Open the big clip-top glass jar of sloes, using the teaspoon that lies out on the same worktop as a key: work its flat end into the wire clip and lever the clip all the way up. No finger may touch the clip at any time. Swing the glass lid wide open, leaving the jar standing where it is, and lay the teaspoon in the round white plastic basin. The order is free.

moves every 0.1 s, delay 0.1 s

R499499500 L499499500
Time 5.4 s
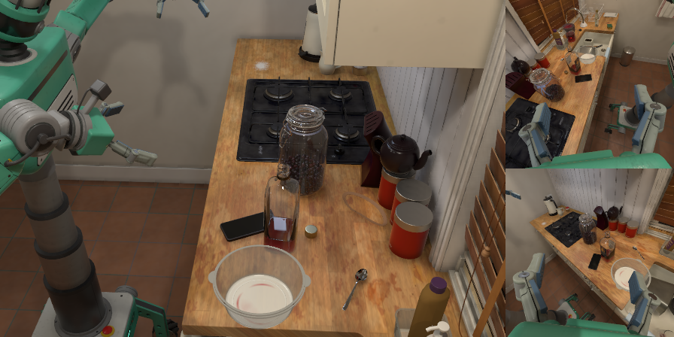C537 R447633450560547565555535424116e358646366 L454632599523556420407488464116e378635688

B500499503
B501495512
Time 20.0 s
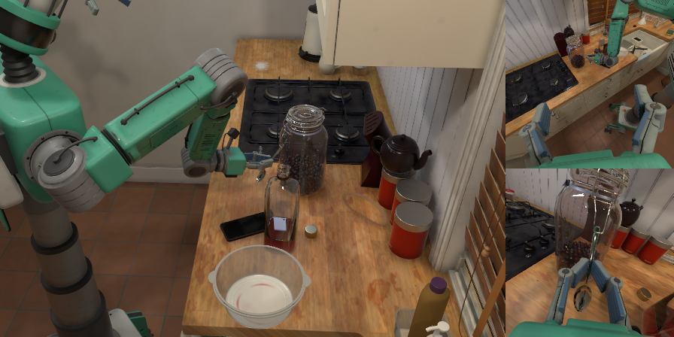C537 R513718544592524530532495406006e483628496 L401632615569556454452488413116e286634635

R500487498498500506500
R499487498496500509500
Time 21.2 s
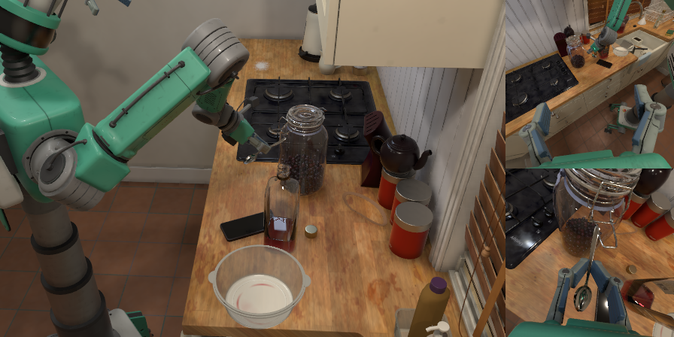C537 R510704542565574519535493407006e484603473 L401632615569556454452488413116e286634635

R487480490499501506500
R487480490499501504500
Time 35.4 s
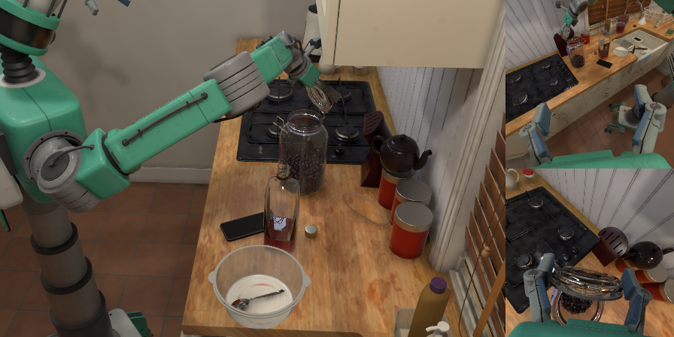C537 R553672566559571538554500416099e494616465 L401632615569556454452488413116e286634635

R522505510
R519508509
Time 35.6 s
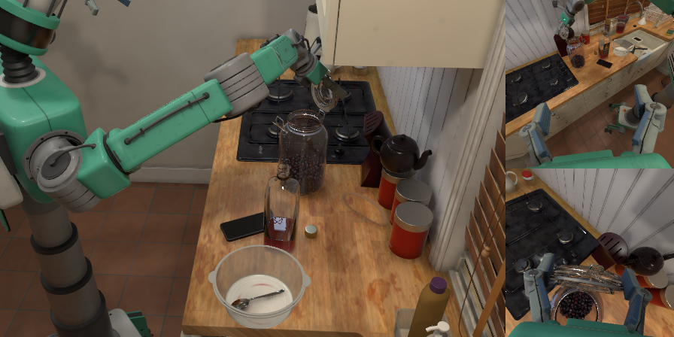C537 R557672569559571538554501416099e494618469 L401632615569556454452488413116e286634635

R516510507
R514511505e501520517
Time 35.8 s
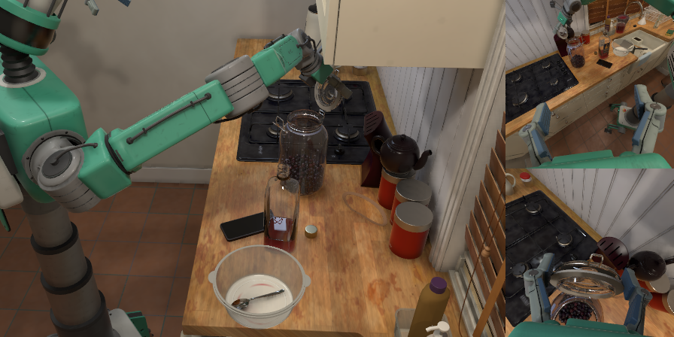C537 R561673571559571538553501415099e494621472 L401632615569556454452488413116e286634635

R512512504e501520515
R510512503
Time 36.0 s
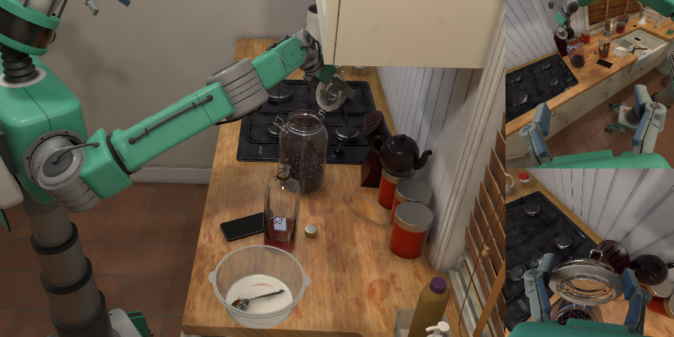C537 R564674573559571538553501416098e494624475 L401632615569556454452488413116e286634635

R507511501500500499517
R504509499
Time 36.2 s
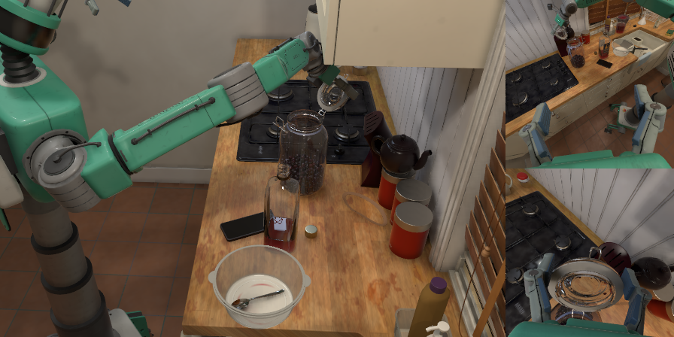C537 R566676574559571538554501416098e494627477 L401632615569556454452488413116e286634635

hold
R499505497
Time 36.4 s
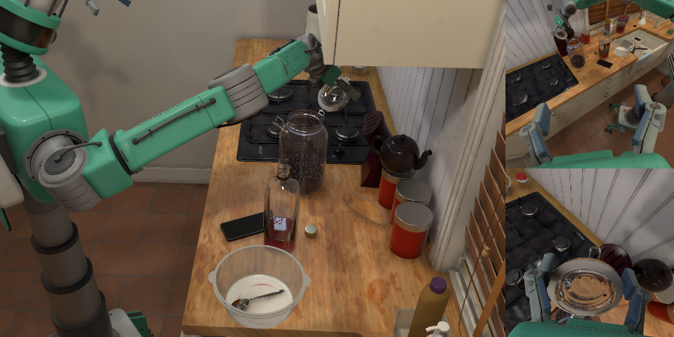C537 R567677575560570538553501415098e494628479 L401632615569556454452488413116e286634635

hold
hold
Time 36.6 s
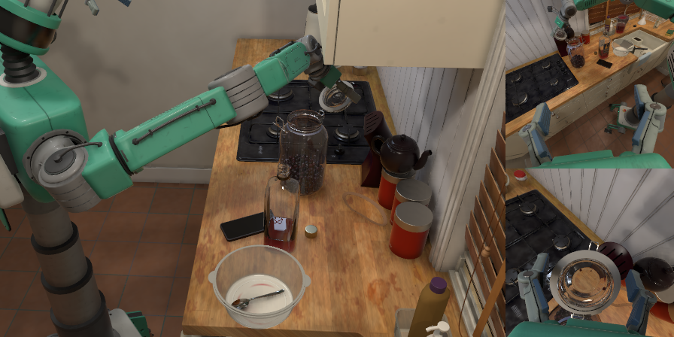C537 R567679575560571538553500415116e494629479 L401632615569556454452488413116e286634635

hold
hold
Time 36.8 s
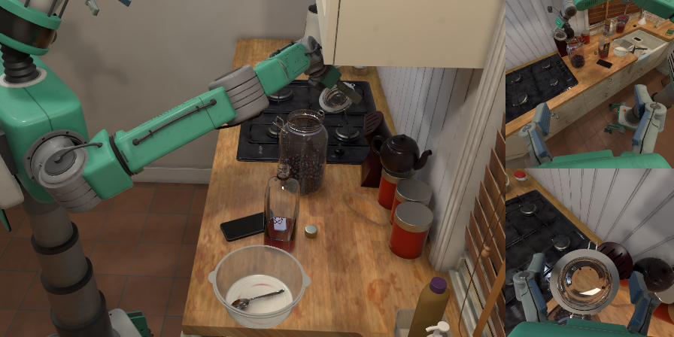C537 R567678574560570538553500415116e494629479 L401632615569556454452488413116e286634635

hold
R499498498
hold
R498498497
hold
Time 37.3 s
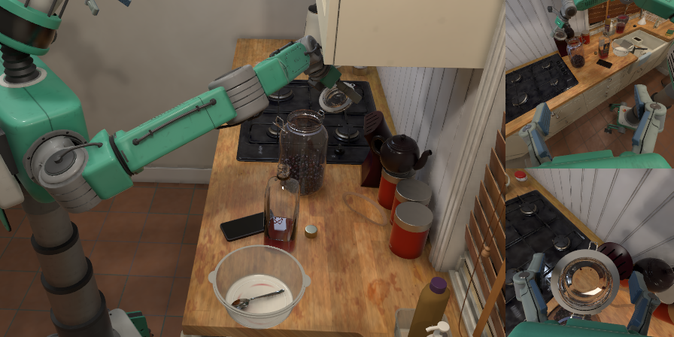C537 R567678575560570538554500416116e494629479 L401632615569556454452488413116e286635634

R499498498
hold
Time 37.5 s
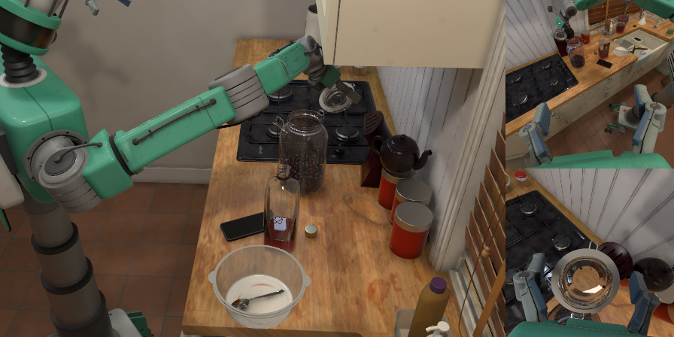C537 R567678574560570538554500416116e494628478 L401632615569556454452488413116e286635634

hold
R492492493
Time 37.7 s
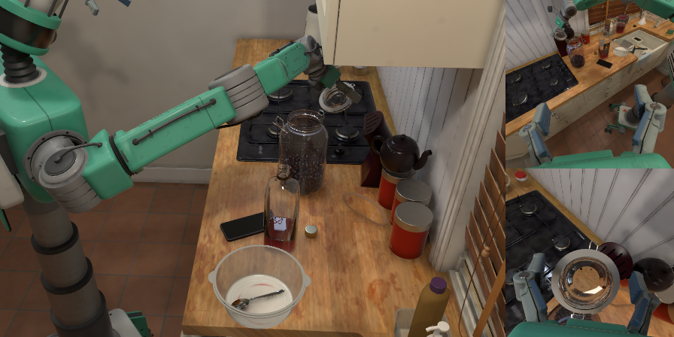C537 R567678575560570538554500416116e494629479 L401632615569556454452488413116e286635635

R484485488
R475478482
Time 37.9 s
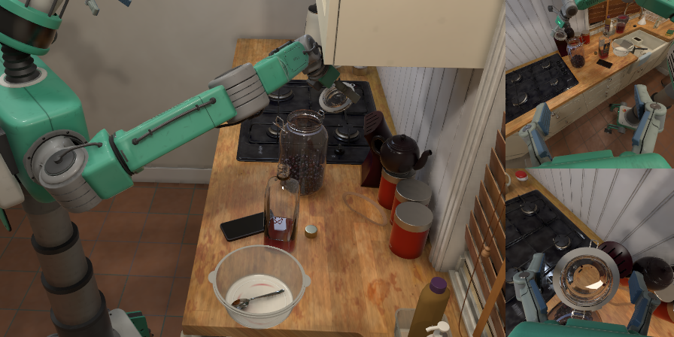C537 R565677573560570538553500415116e494627478 L402632615569556454452488413116e286635635

R468477478e499474474
R465477475501500499500e498473470
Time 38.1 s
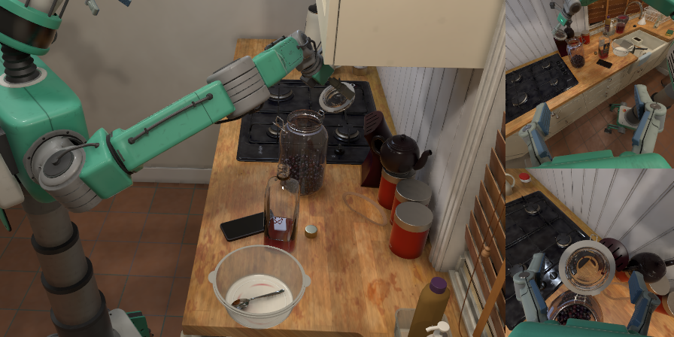C537 R559672570560570538554500416116e494621473 L401632615569556454452488413116e286635635

R464479475e497475471
R463481475500500499500e495476474
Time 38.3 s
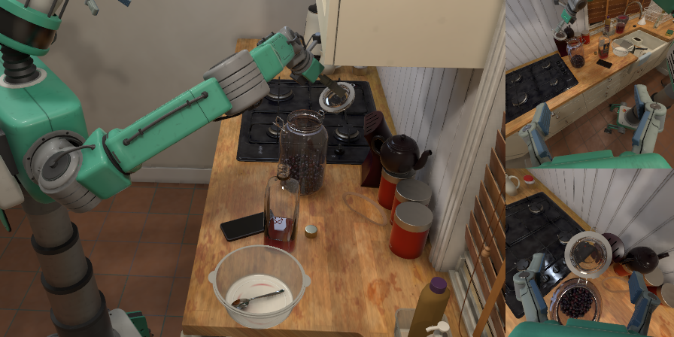C537 R552668565561569539554500416116e494615465 L401632615569556454452488413116e286635635

R462482475500500499500e494479475
R462484475e493481475
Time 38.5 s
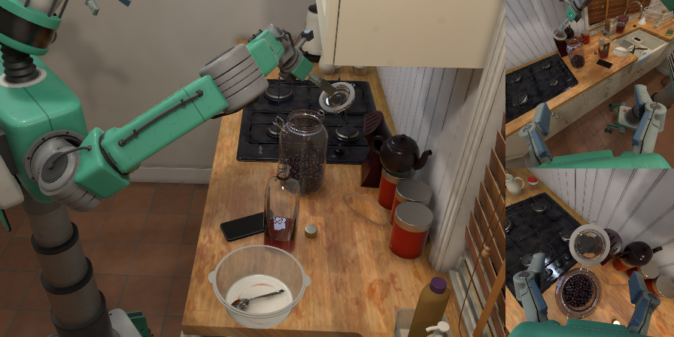C537 R544664560562568539554500416116e493610459 L401632615569556454452488413116e286635635

R464484475501500500500e493483477
R469487478501500499500e493486482
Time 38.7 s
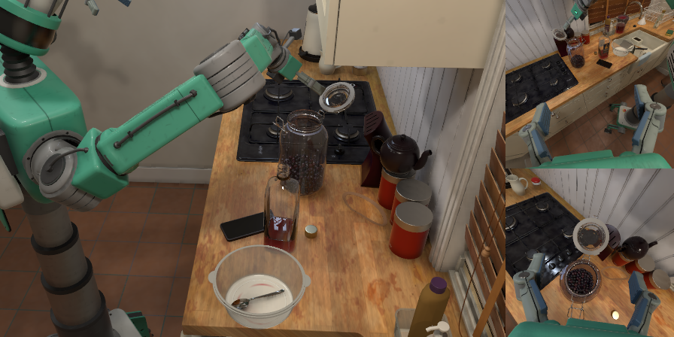C537 R537661556562567540554500416116e491605453 L401632615569556454452488413116e286635635

R477490483e495491488
R487495491e498496496
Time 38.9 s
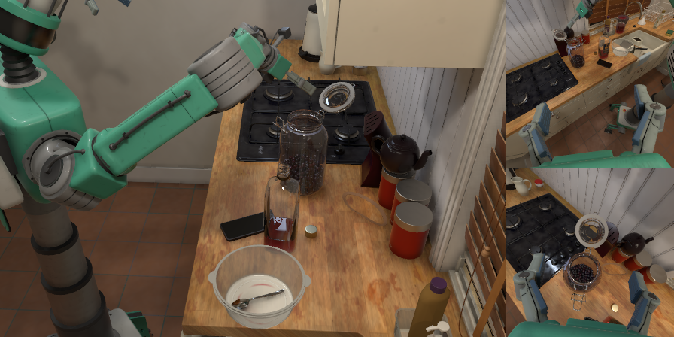C537 R530659552563566541554500416116e490602448 L401632615569556454452488413116e286635635

Re500500502
hold
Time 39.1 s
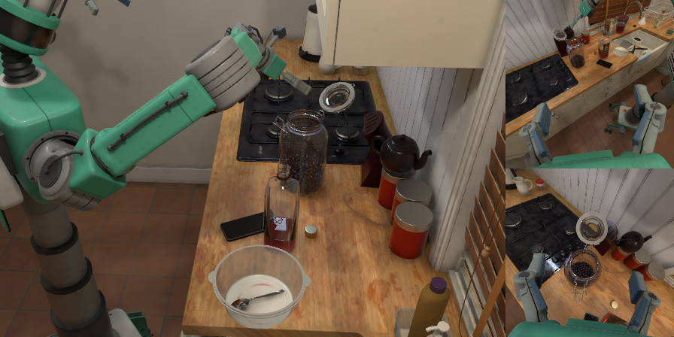C537 R528658550563566541554500416116e489601446 L401632615569556454452488413116e286635635

R500499498
hold
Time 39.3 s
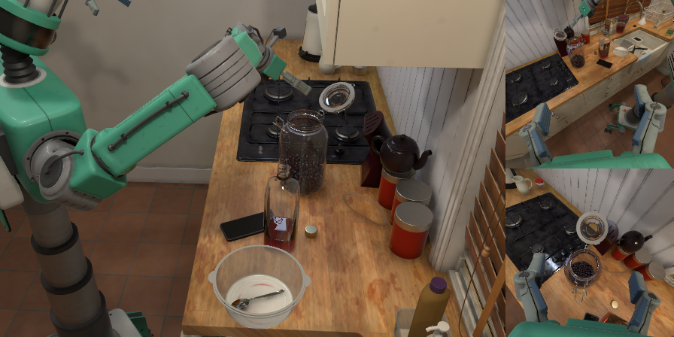C537 R529658551563567540554500416116e489601446 L401632615569556454452488413116e286635635

hold
hold
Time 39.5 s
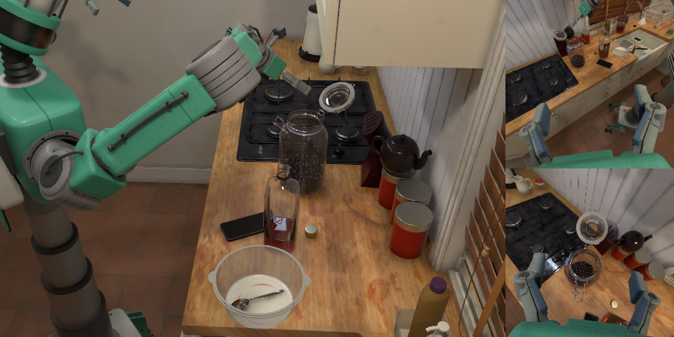C537 R528658550563567540554500416116e489601446 L401632615569556454452488413116e286635635

hold
hold
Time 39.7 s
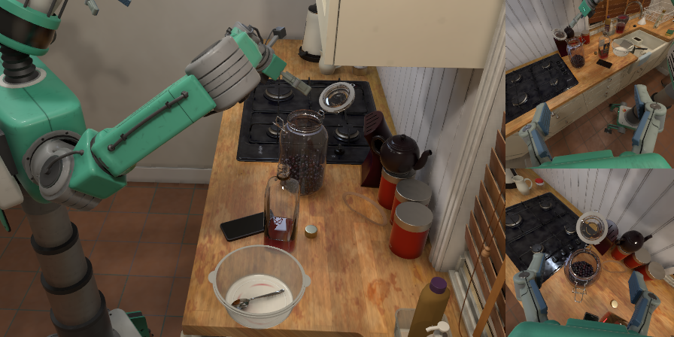C537 R528658550563567540554500416116e489601446 L401632615569556454452488413116e286635635

hold
hold
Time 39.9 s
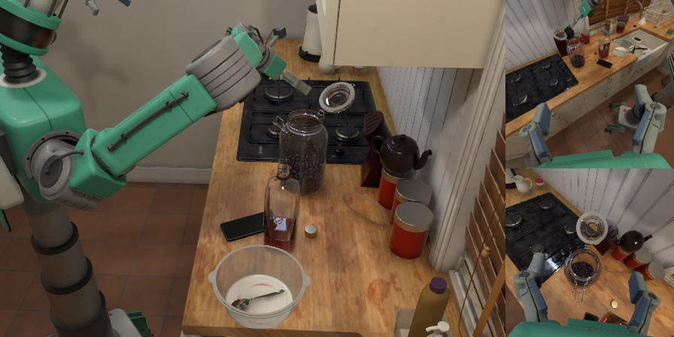C537 R529658550563567540554500416116e489601446 L401632615569556454452488413116e286635635

hold
hold
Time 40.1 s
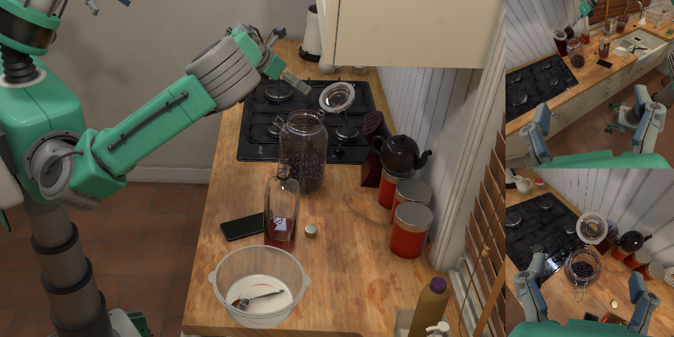C537 R528658550563567540554500416116e489601446 L401632615569556454452488413116e286635635

hold
hold
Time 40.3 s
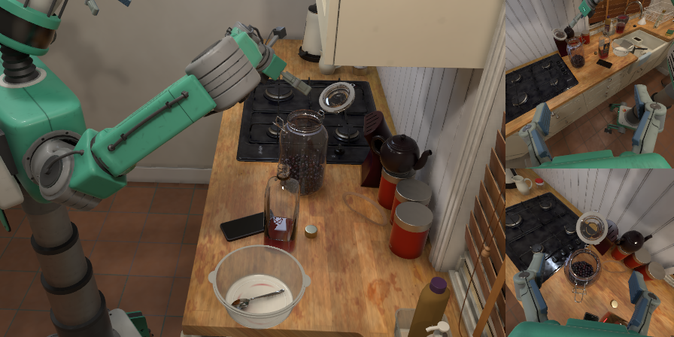C537 R529658550563567540554500416116e489601446 L401632615569556454452488413116e286635635

done
